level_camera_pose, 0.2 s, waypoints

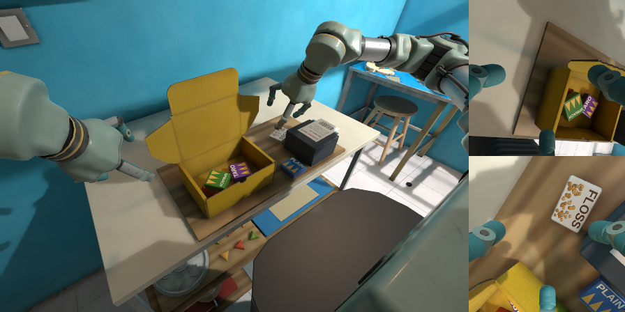R 138 368 594, -28 91 30, 62 41 -67, 86, tips 0 -51 147, 44 26 147, -44 26 147. L -221 295 312, 0 82 57, 1 -57 82, 86, tips 0 51 147, 44 -25 147, -44 -25 147. Base. Camera 503, -2 67 74, 100 3 0
R534592399472591530562541433086t500500500i500500500m500500500 L445574328500582557501443582086t500500500i500500500m500500500 B500500500

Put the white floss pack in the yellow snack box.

R537602412470588536556547431086m501500500 Li499500500 B500501500
